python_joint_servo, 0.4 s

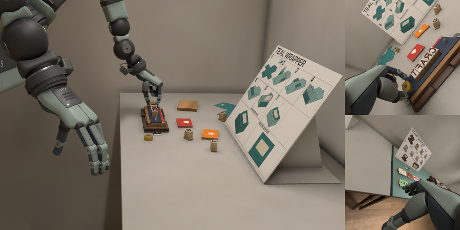R joints 149 65 40 115 69 10 -28, 483 -380 175, 0 0 -100, 94 -34 0, 81, tips 13 -10 103, 18 89 104, 3 90 105, -11 90 102. L joints 146 28 -23 129 -5 25 -22, 421 379 45, -1 0 -100, -96 -27 1, 4, tips 3 -29 104, 25 -52 106, 5 -37 59, -8 -35 52. Torso joints 673. Base. Camera 738 -972 461, -17 93 -31, 98 19 4
right.servo_j([2.605, 1.126, 0.700, 2.001, 1.203, 0.179, -0.482])
right.gripper.move(0.081)
right.move_thumb(0.013, -0.010, 0.103)
right.move_index(0.018, 0.089, 0.104)
right.move_middle(0.003, 0.090, 0.105)
right.move_ring(-0.011, 0.090, 0.102)
left.servo_j([2.556, 0.488, -0.400, 2.247, -0.088, 0.438, -0.388])
left.gripper.move(0.004)
left.move_thumb(0.003, -0.029, 0.104)
left.move_index(0.025, -0.052, 0.106)
left.move_middle(0.005, -0.037, 0.059)
left.move_ring(-0.008, -0.035, 0.052)
torso.move(0.673)
base.move(0.000, 0.000, 0.000)

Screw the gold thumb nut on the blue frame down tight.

left.servo_j([2.556, 0.489, -0.401, 2.247, -0.088, 0.439, -0.390])
left.gripper.move(0.014)
left.move_thumb(0.007, -0.021, 0.104)
left.move_index(0.020, -0.059, 0.105)
